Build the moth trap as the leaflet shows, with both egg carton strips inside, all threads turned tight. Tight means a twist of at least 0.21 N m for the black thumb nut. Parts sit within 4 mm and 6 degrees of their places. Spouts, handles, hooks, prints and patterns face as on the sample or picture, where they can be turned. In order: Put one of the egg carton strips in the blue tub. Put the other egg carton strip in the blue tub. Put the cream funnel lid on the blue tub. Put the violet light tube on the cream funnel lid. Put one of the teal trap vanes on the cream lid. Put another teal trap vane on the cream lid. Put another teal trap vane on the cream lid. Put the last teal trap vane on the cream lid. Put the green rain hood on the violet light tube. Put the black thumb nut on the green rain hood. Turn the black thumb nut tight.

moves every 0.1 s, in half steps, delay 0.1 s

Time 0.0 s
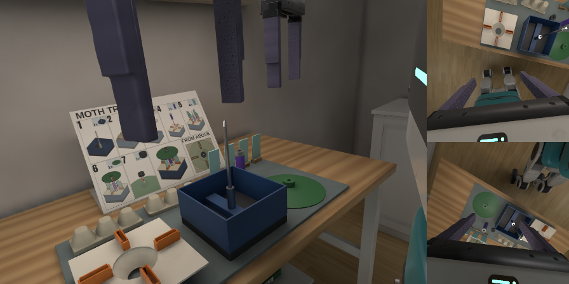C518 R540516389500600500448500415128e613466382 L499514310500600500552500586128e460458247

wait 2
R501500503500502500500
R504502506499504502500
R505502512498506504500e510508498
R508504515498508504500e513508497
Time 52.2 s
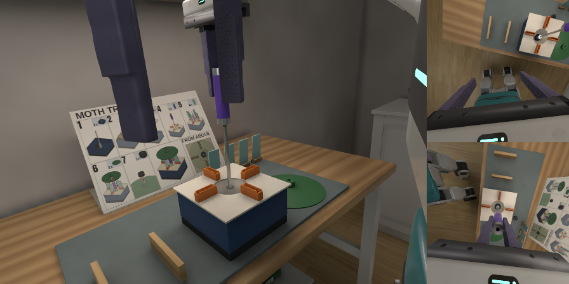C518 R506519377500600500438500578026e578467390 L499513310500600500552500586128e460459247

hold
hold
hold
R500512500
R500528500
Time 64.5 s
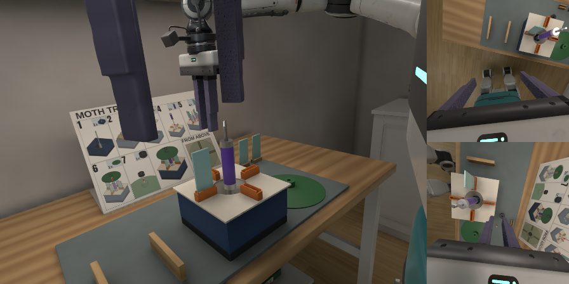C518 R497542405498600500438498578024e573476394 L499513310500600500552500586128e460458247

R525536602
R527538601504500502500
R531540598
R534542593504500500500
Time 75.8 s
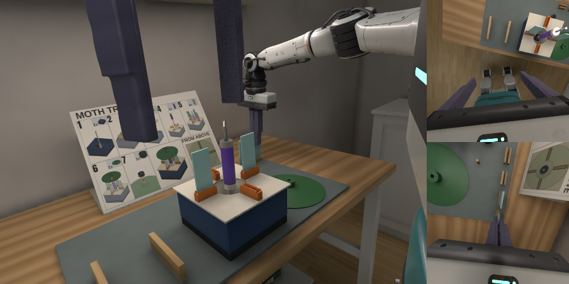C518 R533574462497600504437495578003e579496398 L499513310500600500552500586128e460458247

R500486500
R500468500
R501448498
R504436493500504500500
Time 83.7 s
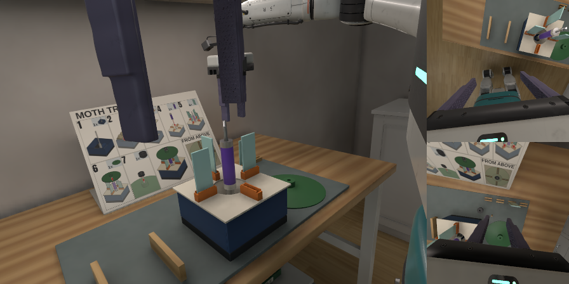C518 R515544436498600502578501562050e581480396 L499514310500600500552500586128e460458247

R531556581
R522560558
R512556530
R502538510e503524504
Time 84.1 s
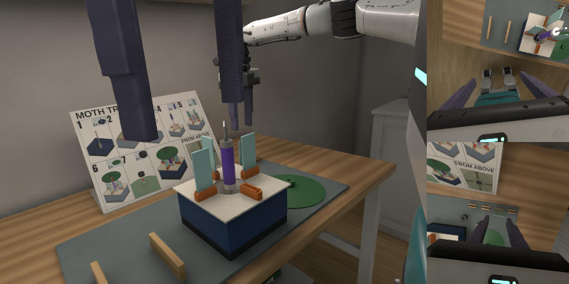C518 R521557451498600503578500562050e577486397 L499513310500600500552500586128e460458247

R499518502502500501500
hold
hold
hold
R499514502502500501500
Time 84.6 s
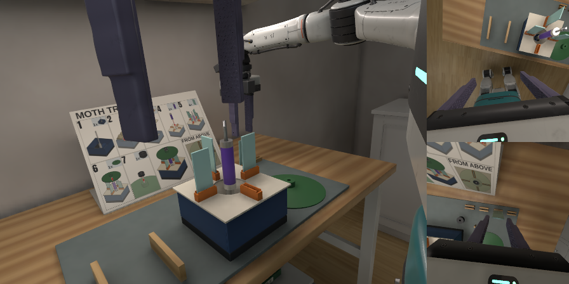C518 R521560452498600503578500563050e577489398 L499513310500600500552500586128e460458247

R499530502
R500548500
R500556500
R500546500
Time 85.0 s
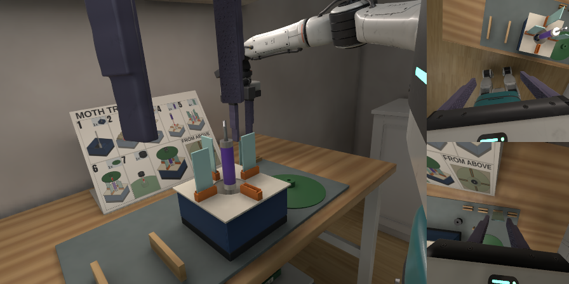C518 R521565452497600504578500563050e578491398 L499513310500600500552500586128e460458247

R500528500
R498512499
hold
hold
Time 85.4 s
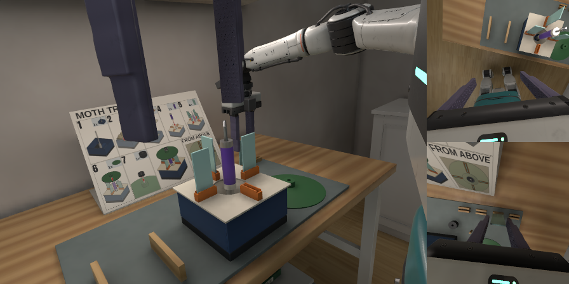C518 R521573452497600504578500563050e577494398 L499513310500600500552500586128e460458247

R500500500500500500478
hold
hold
hold
hold
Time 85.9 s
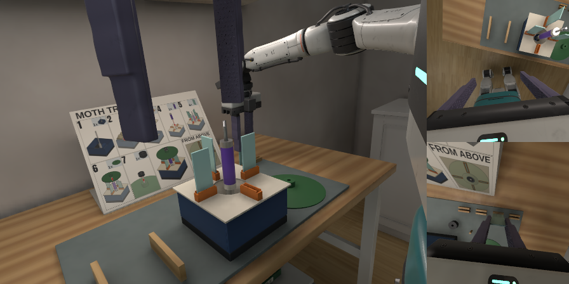C518 R521573452497600504578500563039e577494398 L499513310500600500552500586128e460458247

hold
hold
hold
R500486500
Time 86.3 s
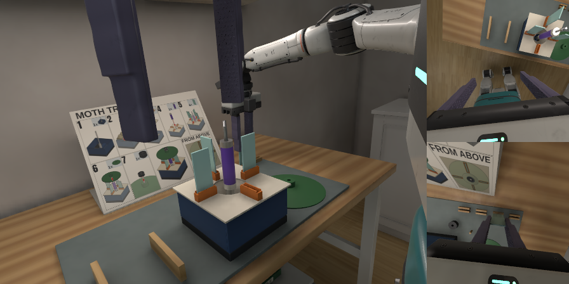C518 R521573452497600504578500563039e577494398 L499513310500600500552500586128e460458247

R500468500
R502450496
R504438488500498500500
R511436465500486500500
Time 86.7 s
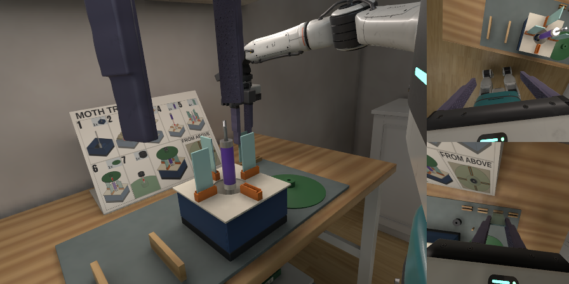C518 R521565451497600504578500563039e578492398 L499514310500600500552500586128e460458247

R520442443498474499500
R523452433498468499500
R518462433498464499500
R515468434498462499500
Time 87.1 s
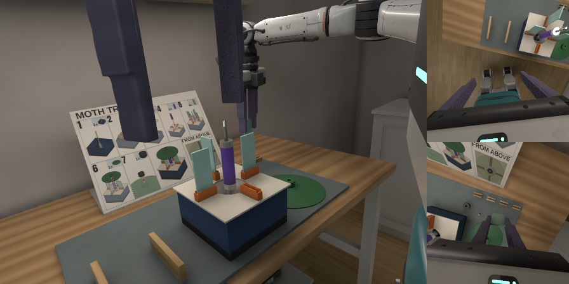C518 R525554441496600504567499574039e590488397 L499513310500600500552500586128e460458247

R516470432496462498500
R516470432496462498500e533498492
R513472430496460498500
R512474428499460497500
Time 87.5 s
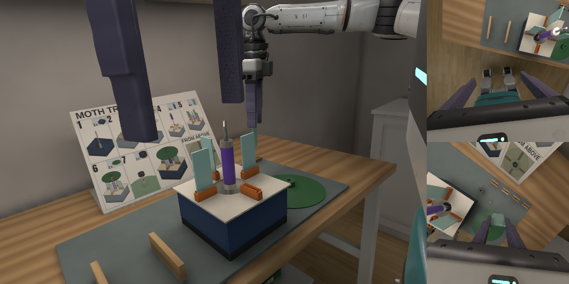C518 R528547425496600502540499592039e599489395 L499514310500600500552500586128e460458247

R511476429499462497500
R509476428498462499500
R506478427496462498500
R503480428496462498500
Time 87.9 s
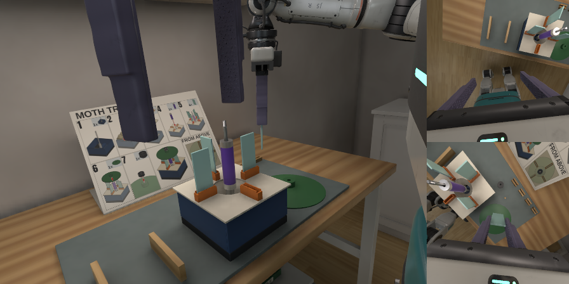C518 R531541409496600501511499599039e604490394 L499513310500600500552500586128e460458247

R501482427498462499500
R498484428498462499500
R497484427499462497500
R489486428499462497500
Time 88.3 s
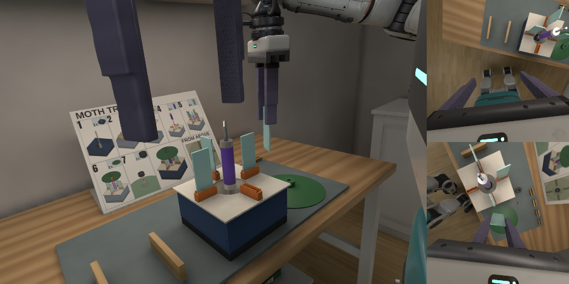C518 R531537393497600500482499598039e605490394 L499513310500600500552500586128e460458247

R485490428498464499500e481476502
R480494428498464499500e477470502
R475498429498462499500e465468503
R461504431498462499500e447464503
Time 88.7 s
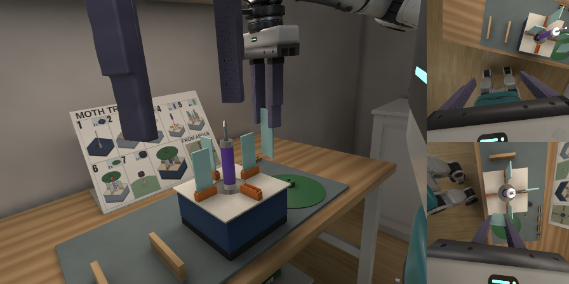C518 R527535377498600500455499589039e600485394 L499513310500600500552500586128e460458247

R450512435498466499500
R453526452500480500500
R465536471499492502500
R483530489
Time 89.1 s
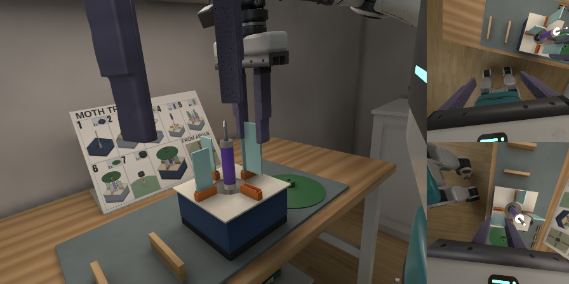C518 R517539365500600500438500579039e588478395 L499514310500600500552500586128e460458247

R494516499
hold
hold
hold
R502502501
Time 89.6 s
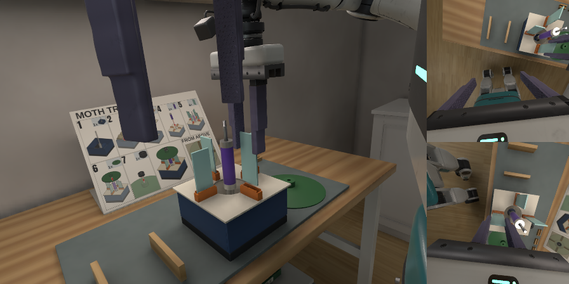C518 R516543364499600499438500578039e586479395 L499513310500600500552500586128e460458247

R502506501
R502508501499500502500
R501510503
R501510503
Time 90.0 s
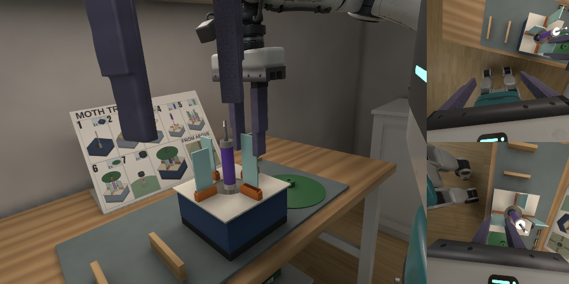C518 R516544365498600499438500578039e586479395 L499514310500600500552500586128e460458247

R500510500
R501510498
R500510500
R500510500
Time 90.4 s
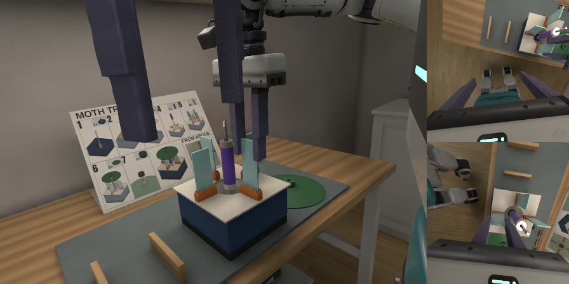C518 R516546365498600499438500578039e587480395 L499513310500600500552500586128e460458247

R500510500
R500510500
R500510500
R500510500
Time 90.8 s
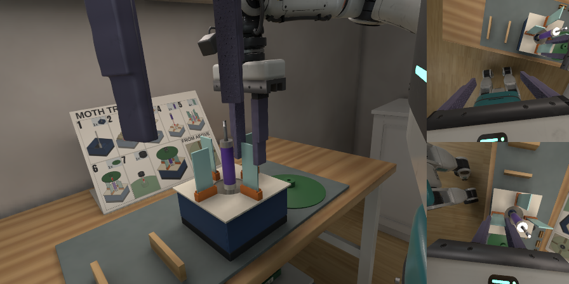C518 R516548365498600499438500578039e586481396 L499513310500600500552500586128e460458247

R500508500
R500506500
hold
hold
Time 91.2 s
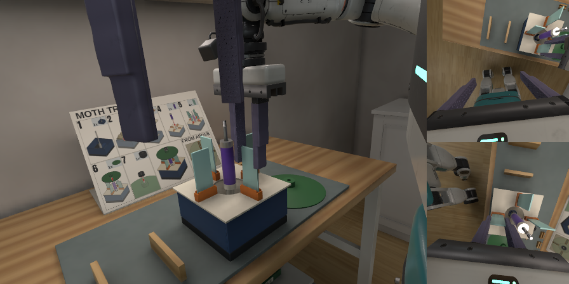C518 R516550365498600499438500578039e586482396 L499513310500600500552500586128e460458247

R500502500500498500510
R500502500500498500508
hold
hold
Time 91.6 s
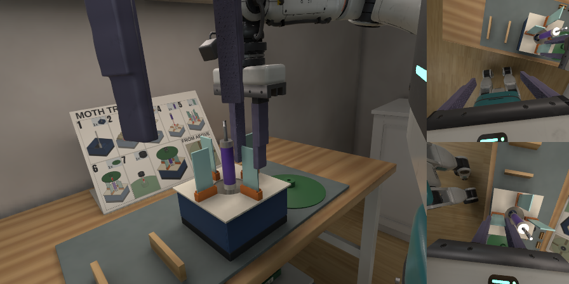C518 R516550365498600499437500578039e586482396 L499513310500600500552500586128e460458247

hold
hold
hold
hold
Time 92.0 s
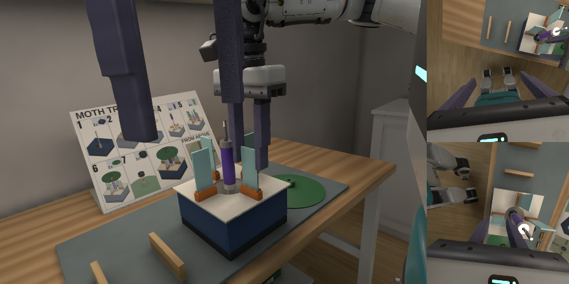C518 R516550365498600499437500578047e586482396 L499514310500600500552500586128e460458247

hold
hold
R500486500
R500468500
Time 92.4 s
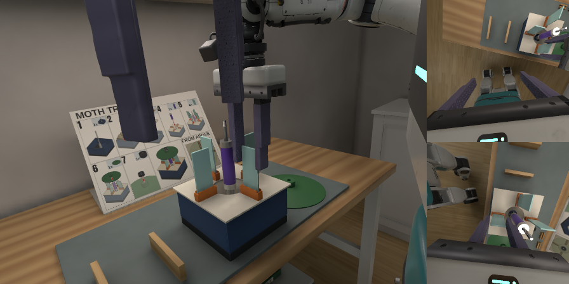C518 R516550365498600499437500578047e586482396 L499513310500600500552500586128e460458247

R500446500e502476492
R499428502500502500505e503470490
R499414515500508500500e504472491
R499412533499514502500e509478491
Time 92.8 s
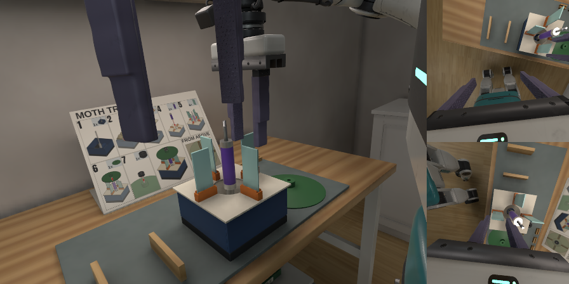C518 R516537365498600499438500579047e587478395 L499513310500600500552500586128e460458247

R500434563499520502500
R503464587501526503500
R509498598501528503500
R513524598500528504500
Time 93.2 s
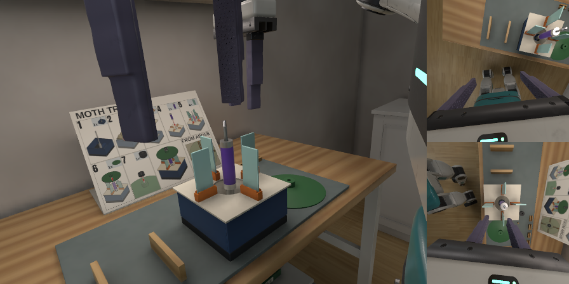C518 R517525380495600499452499588052e590476394 L499514310500600500552500586128e460458247

R518544594500528504500
R524556586502528505500
R529568575503528504500
R532574565500526504500
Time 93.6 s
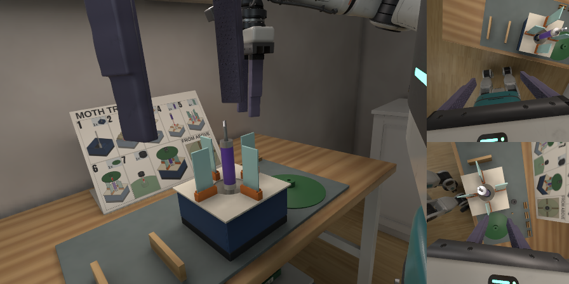C518 R520533398492600499469499595052e598485395 L499513310500600500552500586128e460458247

R538580553500526504500
R546584541500528504500
R551586528500528504500
R555586516498528504500
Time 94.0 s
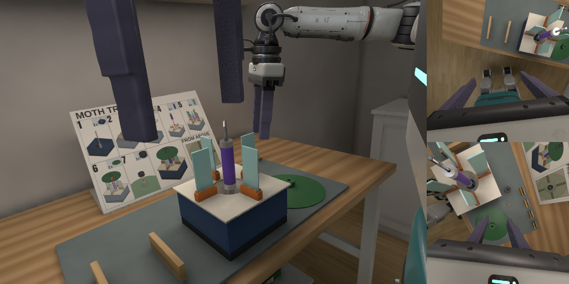C518 R530553411489599501492498600052e608495393 L499513310500600500552500586128e460458247

R556584499498526504500
R557580489498522504500
R547568483498514504500e552544463
R533554483499506502500
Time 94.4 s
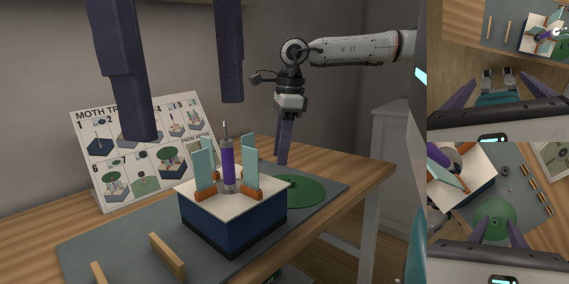C518 R543571410486599501510500599052e622505387 L499513310500600500552500586128e460458247

R514532489
R507516495
hold
R500502500
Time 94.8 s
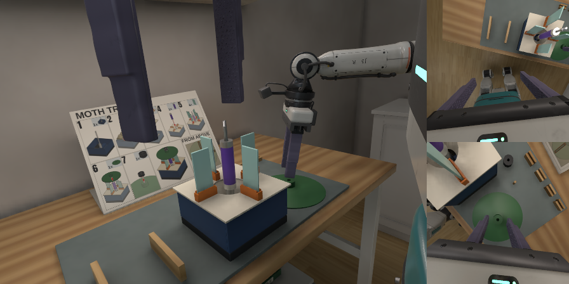C518 R546577408486599501512500599052e626510383 L499514310500600500552500586128e460458247

hold
hold
R500508500
R500520500
R501530503
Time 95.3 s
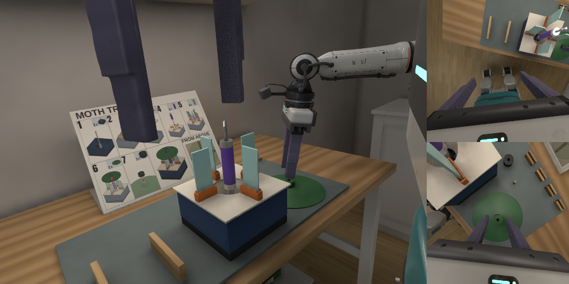C518 R546578408486599501512500599052e626510383 L499513310500600500552500586128e460458247

R501534503
R500532500e498488504
R500522500
R500510500
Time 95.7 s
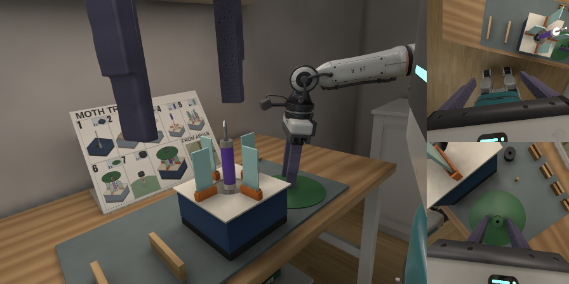C518 R546585408486599501512500599052e626508384 L499513310500600500552500586128e460458247

hold
R500500500
R500500500501500498468
hold
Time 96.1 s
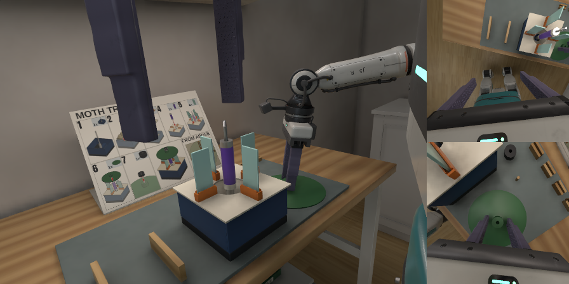C518 R546586408486599501512500599052e626508384 L499513310500600500552500586128e460458247

R501500498500500500500
hold
R500500500
hold
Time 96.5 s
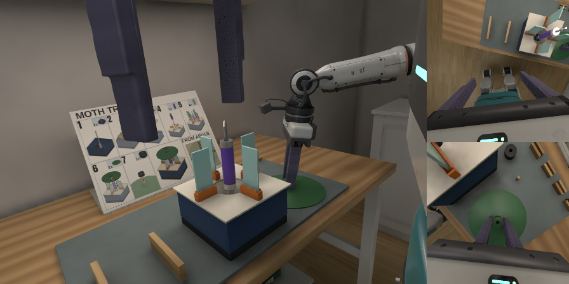C518 R546586408486599502512500599031e626508384 L499513310500600500552500586128e460458247

hold
hold
R499486502
R498468504
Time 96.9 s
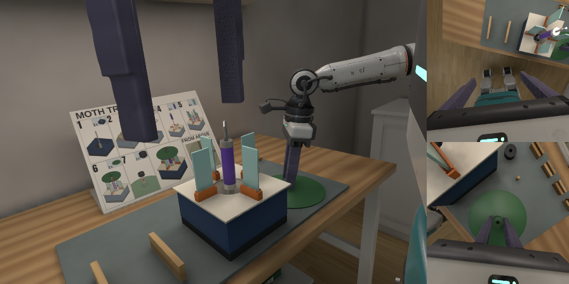C518 R546586408486599502512500599031e626508384 L499513310500600500552500586128e460458247

R494444513
R487424521
R481410529
R474406534
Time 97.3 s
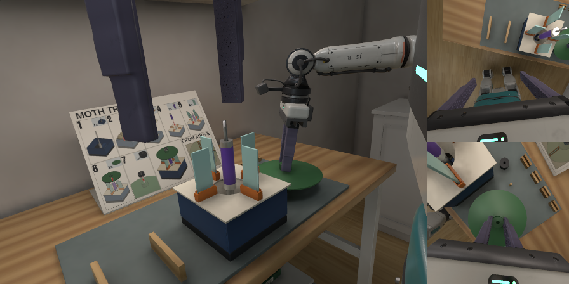C518 R544572412486599502512500599031e625507385 L499513310500600500552500586128e460458247

R469406531
R464406527
R461406520
R457406510
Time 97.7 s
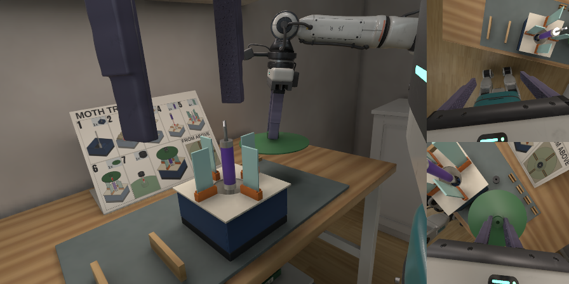C518 R537551418486599501512500599031e616501390 L499514310500600500552500586128e460458247

R451408495
R449412481
R446422464e451450509
R446432448
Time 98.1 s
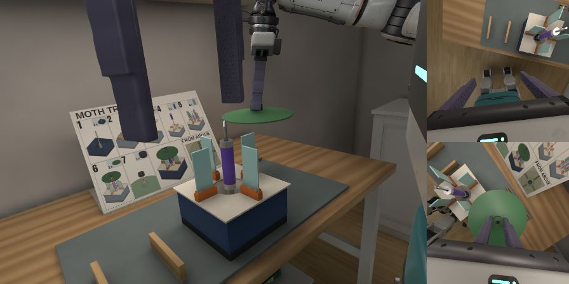C518 R528534417486599501512500599031e604492394 L499514310500600500552500586128e460458247

R446444433
R448458420
R452472413
R456480409
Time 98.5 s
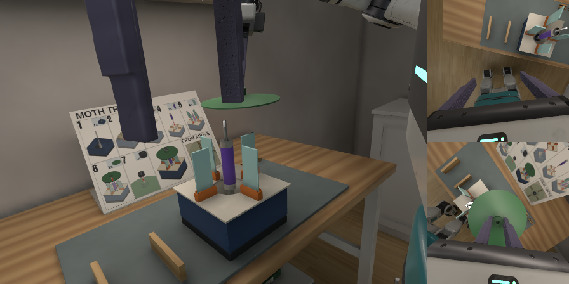C518 R516521403486599502512500599031e595483395 L499514310500600500552500586128e460458247

R460490406e465468494
R466500407
R477514430
R487528460
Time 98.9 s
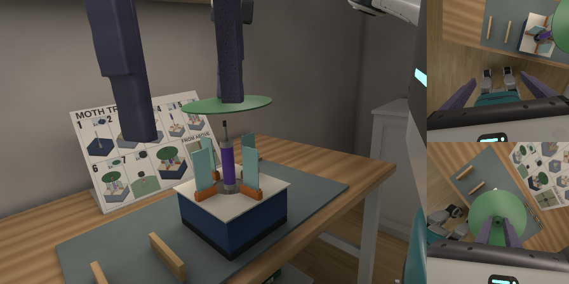C518 R507519383486599502512499599031e586476394 L499514310500600500552500586128e460459247

R495526484
R499514497
hold
R500500500
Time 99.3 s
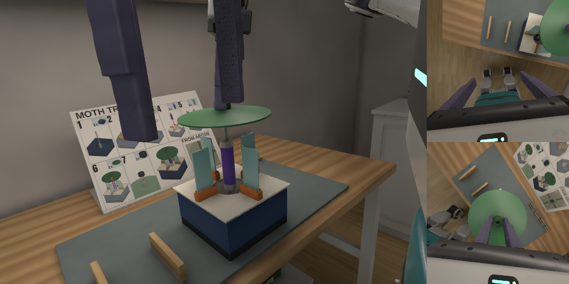C518 R505524377486599501512500599031e585477394 L499513310500600500552500586128e460458247

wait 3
R502504501
R502508501
R500510500
R500508500
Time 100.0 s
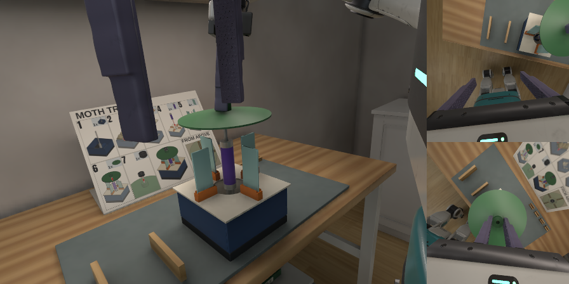C518 R506525377486599501512500599031e585477394 L499514310500600500552500586128e460458247

R500508500
R500510500
R501510498
R501508498
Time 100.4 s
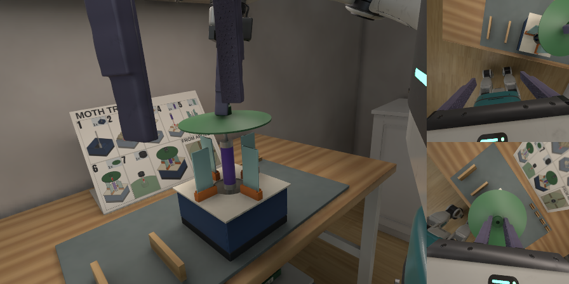C518 R506526377486599501512500599031e585478395 L499513310500600500552500586128e460458247

hold
hold
hold
R500510500
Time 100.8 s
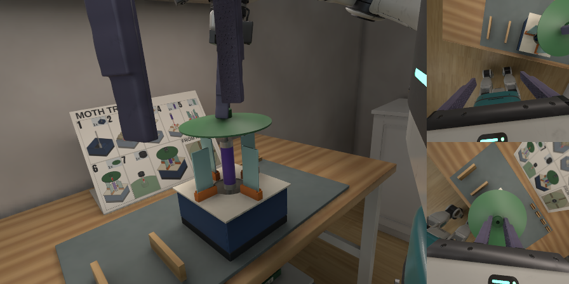C518 R506528377486599501512500599031e586479395 L499513310500600500552500586128e460458247

R500522500
R500532500
R500534500
R500528500
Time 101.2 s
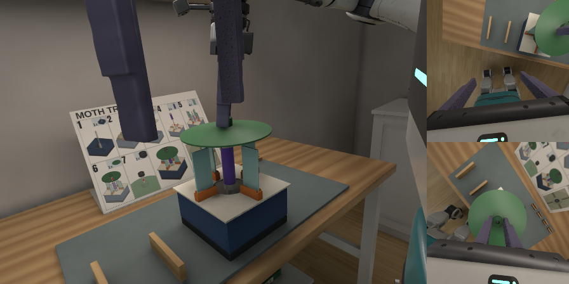C518 R506533377486599502512500599031e586480395 L499514310500600500552500586128e460458247

R500518500
R500508500
hold
hold
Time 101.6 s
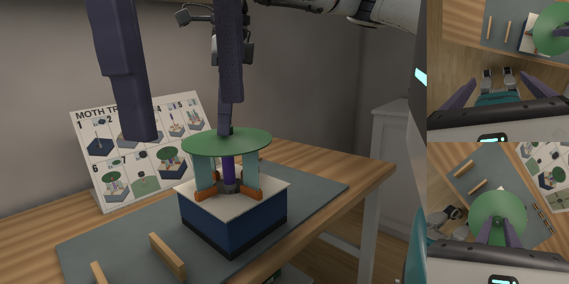C518 R506537377486599502512500599031e586482396 L499513310500600500552500586128e460458247

R500500500501500498513
hold
hold
hold
hold
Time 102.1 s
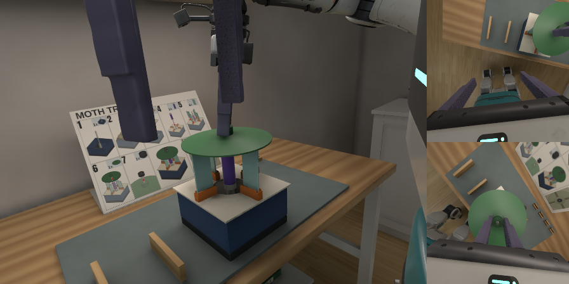C518 R506537377487599502512500599042e586482396 L499514310500600500552500586128e460458247

hold
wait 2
R500486500
R499470502
R496450512500502500500e498478495
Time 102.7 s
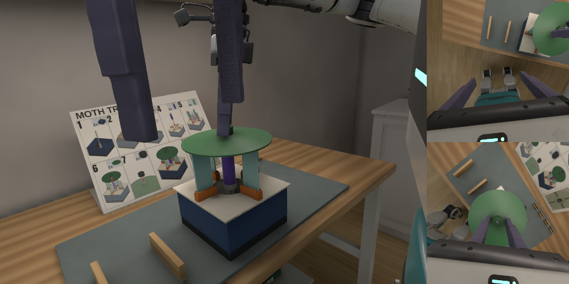C518 R506536377487599502512500599044e586481396 L499514310500600500552500586128e460458247

R490442529500504500504e492474494
R481464560498514499500e484484496
R472496587497524496500
R471522597496532496500
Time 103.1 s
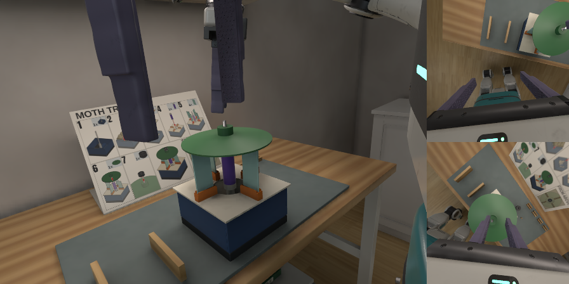C518 R503526384487599502517500599044e584477395 L499513310500600500552500586128e460458247

R474538597496534494500
R479554590498534495500
R482570580500534496500
R489584566500536496500
